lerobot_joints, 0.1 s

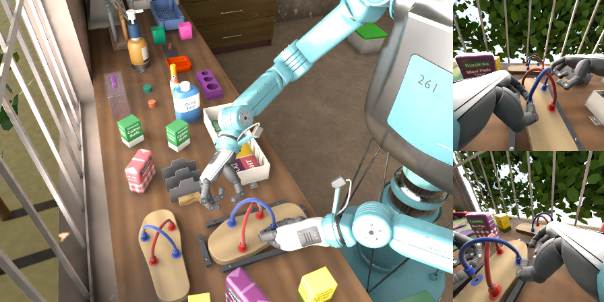R joints 23 36 -27 89 68 -31 23, 553 -177 55, 10 74 -67, 100 -7 6, 16, tips 17 25 107, 17 69 108, 6 43 74. L joints 43 18 -68 89 13 -34 87, 500 -80 47, -1 -71 -70, -100 5 -3, 3, tips 18 -33 107, 18 -58 108, 7 -45 63. Torso joints 254. Base. Camera 824 225 707, -40 -60 -69, -83 56 0
{"right_j1.pos": 23.4, "right_j2.pos": 35.6, "right_j3.pos": -27.0, "right_j4.pos": 89.0, "right_j5.pos": 68.3, "right_j6.pos": -31.3, "right_j7.pos": 22.7, "right_grip.pos": 16, "right_thumb_x.pos": 17.5, "right_thumb_y.pos": 25.4, "right_thumb_z.pos": 106.7, "right_index_x.pos": 17.0, "right_index_y.pos": 68.9, "right_index_z.pos": 107.7, "right_middle_x.pos": 6.1, "right_middle_y.pos": 43.2, "right_middle_z.pos": 74.3, "left_j1.pos": 42.6, "left_j2.pos": 18.0, "left_j3.pos": -67.6, "left_j4.pos": 89.3, "left_j5.pos": 12.5, "left_j6.pos": -33.6, "left_j7.pos": 87.1, "left_grip.pos": 3, "left_thumb_x.pos": 17.9, "left_thumb_y.pos": -33.4, "left_thumb_z.pos": 106.8, "left_index_x.pos": 18.3, "left_index_y.pos": -57.5, "left_index_z.pos": 108.4, "left_middle_x.pos": 6.7, "left_middle_y.pos": -44.8, "left_middle_z.pos": 62.9, "t1.pos": 254.3, "forward.pos": 0.0, "left.pos": 0.0, "turn_left.pos": 0.0}

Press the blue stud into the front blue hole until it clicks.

{"right_j1.pos": 23.2, "right_j2.pos": 36.6, "right_j3.pos": -26.5, "right_j4.pos": 89.9, "right_j5.pos": 69.1, "right_j6.pos": -31.8, "right_j7.pos": 22.8, "right_grip.pos": 16, "right_thumb_x.pos": 17.5, "right_thumb_y.pos": 25.5, "right_thumb_z.pos": 106.7, "right_index_x.pos": 17.0, "right_index_y.pos": 68.7, "right_index_z.pos": 107.7, "right_middle_x.pos": 6.1, "right_middle_y.pos": 43.3, "right_middle_z.pos": 74.5, "left_j1.pos": 42.3, "left_j2.pos": 17.8, "left_j3.pos": -67.4, "left_j4.pos": 88.4, "left_j5.pos": 12.3, "left_j6.pos": -32.3, "left_j7.pos": 87.1, "left_grip.pos": 0, "left_thumb_x.pos": 19.8, "left_thumb_y.pos": -51.9, "left_thumb_z.pos": 95.4, "left_index_x.pos": 22.6, "left_index_y.pos": -39.5, "left_index_z.pos": 96.0, "left_middle_x.pos": 6.8, "left_middle_y.pos": -44.9, "left_middle_z.pos": 62.8, "t1.pos": 254.3, "forward.pos": 0.0, "left.pos": 0.0, "turn_left.pos": 0.0}
